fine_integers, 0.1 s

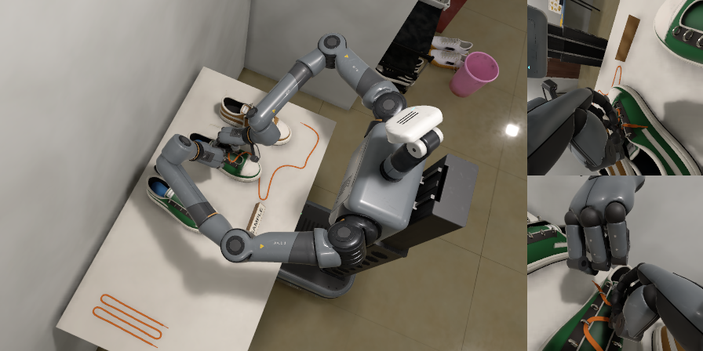R 546 -21 83, 16 15 -98, 98 6 17, 0, tips 17 40 107, 24 50 108, 6 45 64, -14 43 57. L 564 28 132, 18 -56 -81, 98 3 20, 4, tips 17 -32 108, 25 -61 109, 6 -44 75, -13 -40 67. Base. Camera 324 526 1452, 3 -35 -93, -92 -38 11
54569,-2090,8347,21154,22677,3432,0,1663,4034,10707,2421,5014,10848,560,4514,6381,-1356,4287,5650,56398,2827,13211,18336,17671,-3651,395,1722,-3176,10775,2520,-6059,10856,560,-4384,7472,-1312,-4042,6662,0,0,0

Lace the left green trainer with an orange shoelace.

54583,-2099,8337,21157,22676,3431,0,1776,4432,10528,2326,4675,10660,560,4518,6373,-1335,4232,5697,56472,3331,11283,18654,17547,-3772,404,1786,-3136,10757,2481,-6056,10859,560,-4388,7479,-1336,-4039,6674,-12,0,-1
